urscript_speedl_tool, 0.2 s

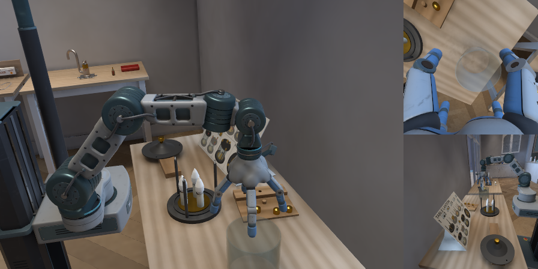R 95 563 726, 0 100 1, -2 1 -100, 160, tips 0 -91 158, 91 0 157, 0 90 157, -91 0 158. Base. Camera 785, -2 43 90, 100 5 0

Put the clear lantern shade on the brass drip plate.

speedl(in_tool([0.040, 0.070, 0.095, 0.00, 0.01, -0.07]), a=5)
rq_move(0)
set_thumb([0.000, 0.000, 0.000])
set_index([0.000, 0.000, 0.000])
set_middle([0.000, 0.000, 0.000])
set_ring([0.000, 0.000, 0.000])
set_base([0.000, 0.000, 0.00])
